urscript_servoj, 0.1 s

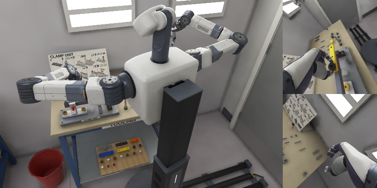R joints 74 93 -56 121 88 -70 20, 449 -401 386, 0 -1 -100, 99 17 0, 36, tips 15 21 124, 24 72 125, 6 72 125, -10 40 66, -22 39 59. L joints 87 57 -107 102 119 -48 -63, 477 188 168, -1 -1 -100, 1 100 -1, 9, tips 7 -30 124, 22 -65 126, 7 -44 72, -10 -41 65, -21 -40 59. Torso joints 832. Base. Camera -554 495 1015, 64 -43 -63, -55 -84 2
servoj([1.2966, 1.6288, -0.9812, 2.1103, 1.5304, -1.2221, 0.3455]) # right
rq_move(160) # right
set_thumb([0.015, 0.021, 0.124]) # right
set_index([0.024, 0.072, 0.125]) # right
set_middle([0.006, 0.072, 0.125]) # right
set_ring([-0.010, 0.040, 0.066]) # right
set_little([-0.022, 0.039, 0.059]) # right
servoj([1.5120, 0.9932, -1.8609, 1.7779, 2.0789, -0.8459, -1.0934]) # left
rq_move(230) # left
set_thumb([0.007, -0.030, 0.124]) # left
set_index([0.022, -0.065, 0.126]) # left
set_middle([0.007, -0.044, 0.072]) # left
set_ring([-0.010, -0.041, 0.065]) # left
set_little([-0.021, -0.040, 0.059]) # left
set_torso([0.832])
set_base([0.000, 0.000, 0.0000])

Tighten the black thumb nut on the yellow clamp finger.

servoj([1.2963, 1.6263, -0.9813, 2.1084, 1.5293, -1.2229, 0.3455]) # right
set_middle([0.007, 0.072, 0.125]) # right
set_little([-0.021, 0.039, 0.059]) # right
servoj([1.5108, 0.9914, -1.8601, 1.7736, 2.0807, -0.8470, -1.0968]) # left
rq_move(255) # left
set_thumb([0.006, -0.047, 0.123]) # left
set_index([0.023, -0.049, 0.122]) # left
set_base([0.000, 0.000, 0.0002])
